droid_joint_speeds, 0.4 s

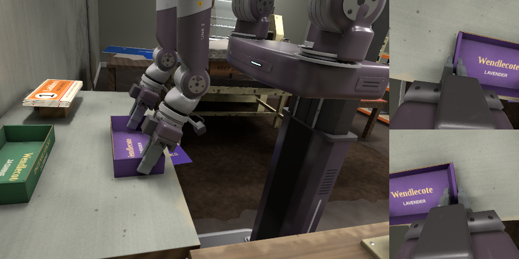R joints -14 36 54 90 11 -24 -1, 431 -115 28, 41 2 -91, 8 -100 1, 21. L joints -15 37 52 94 19 -29 0, 415 128 26, 42 5 -91, 6 -100 -2, 10. Torso joints 805. Base. Camera 472 639 357, -28 -87 -41, -96 26 11

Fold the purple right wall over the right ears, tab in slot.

[-0.02, -0.04, -0.01, 0.03, 0.01, 0.01, 0.01, 0.74, 0.00, 0.00, 0.00, 0.00, 0.00, 0.00, 0.00, 0.91, 0.001, 0.000, 0.000, 0.000]
